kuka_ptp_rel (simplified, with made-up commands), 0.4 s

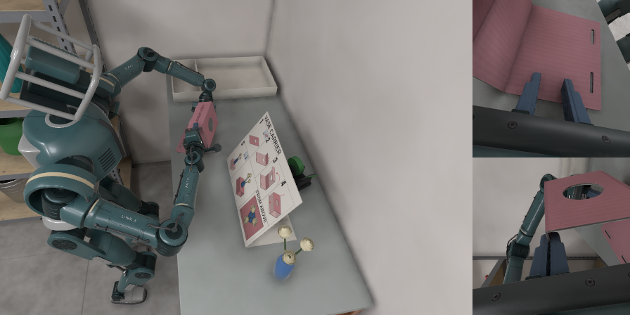R joints 71 20 -89 100 -31 8 -5, 411 183 172, 4 100 -7, 28 -8 -96, 2. L joints 87 64 -114 73 147 -79 -116, 430 333 18, -21 -73 -66, -96 28 -1, 30. Torso joints 375. Base. Camera 427 -729 1018, 11 65 -75, 99 -10 6

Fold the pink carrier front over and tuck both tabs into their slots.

R: PTP_REL {A1 6.46, A2 -1.62, A3 -10.35, A4 6.59, A5 -6.87, A6 -12.25, A7 -5.60}
R: GRIP(0.0)
L: PTP_REL {A1 0.05, A2 0.04, A3 0.00, A4 0.08, A5 -0.03, A6 0.01, A7 0.06}
